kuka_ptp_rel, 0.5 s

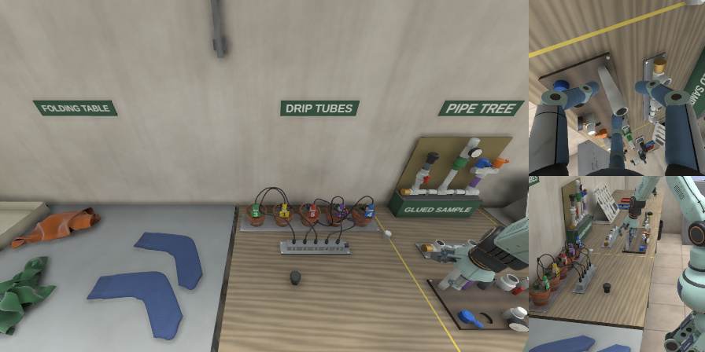R joints 45 30 107 16 15 -13, 396 -414 933, 27 -29 -92, 65 -65 40, 60, tips 0 -38 147, 33 19 147, -33 19 146. Torso joints 282. Base. Camera 60 210 1550, 82 0 -58, 0 -100 0

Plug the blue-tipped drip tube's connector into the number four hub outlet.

PTP_REL {A1 0.50, A2 -5.58, A3 -0.26, A4 -3.45, A5 5.35, A6 3.27}
GRIP(59.9)
